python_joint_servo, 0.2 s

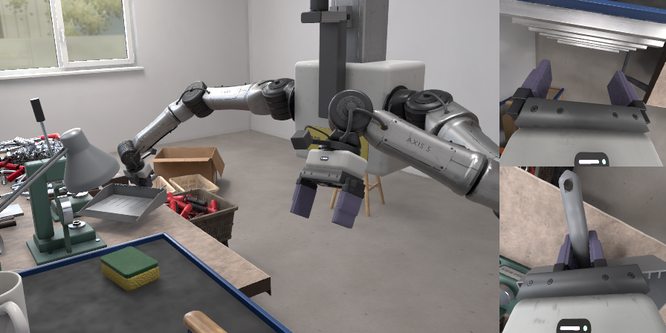R joints 64 87 -107 61 -93 70 -48, 210 -818 89, -43 -21 -88, -45 89 0, 22. L joints 66 57 -49 125 62 -102 -136, 498 291 366, 50 7 -87, -15 -98 -16, 94. Torso joints 308. Base. Camera 1066 754 660, -64 -72 -28, -74 67 -3
right.servo_j([1.122, 1.523, -1.869, 1.059, -1.623, 1.219, -0.837])
right.gripper.move(0.022)
left.servo_j([1.151, 0.987, -0.856, 2.187, 1.079, -1.785, -2.372])
left.gripper.move(0.094)
torso.move(0.308)
base.move(0.000, 0.000, 0.000)

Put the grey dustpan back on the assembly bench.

right.servo_j([1.030, 1.442, -1.906, 0.911, -1.512, 1.102, -0.925])
right.gripper.move(0.000)
